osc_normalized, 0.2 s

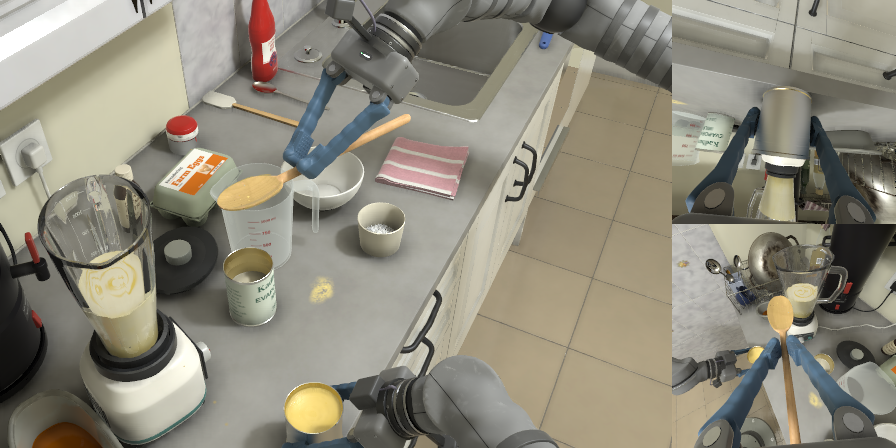R 700 -46 1253, 57 55 -61, 70 -71 1, 9. L 681 119 950, 70 -24 -67, 33 94 0, 74. Camera 616 619 1763, 5 -74 -67, -100 -7 0

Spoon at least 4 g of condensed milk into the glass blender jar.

[-0.173, -0.105, -0.269, -0.040, 0.042, 0.167, 1.00, 0.000, 0.000, 0.000, 0.000, 0.000, 0.000, -0.10]
